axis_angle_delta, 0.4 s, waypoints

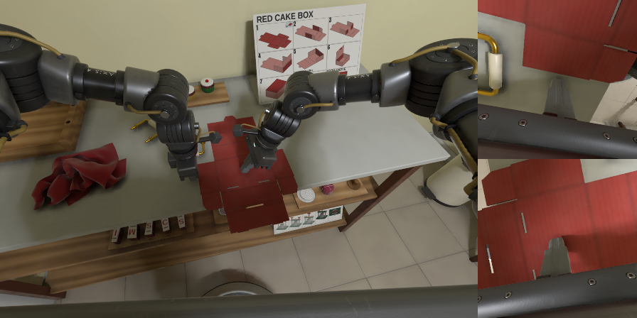R 501 -38 17, -8 42 -91, 98 19 0, 0. L 473 118 26, 0 0 -100, -98 -18 0, 0. Base. Camera 122 -3 591, 59 -2 -81, -4 -100 0

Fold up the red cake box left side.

right position: 0.0 0.0 -0.7; rotation: -0.61 0.75 -0.26 0.1; gripper: 0.0
left position: 0.1 0.0 -0.4; rotation: -0.74 -0.52 -0.43 0.2
base: 0.0 0.0 0.0
